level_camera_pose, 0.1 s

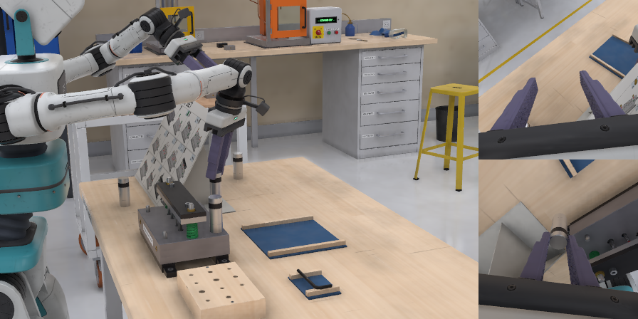R -73 499 1701, -23 97 11, -44 0 -90, 29. L -58 315 1952, 72 64 -26, -34 0 -94, 72. Base. Camera 636, -1 27 96, 100 3 0
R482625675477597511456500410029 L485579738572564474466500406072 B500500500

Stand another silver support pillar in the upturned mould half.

R479614669477597512458501409000
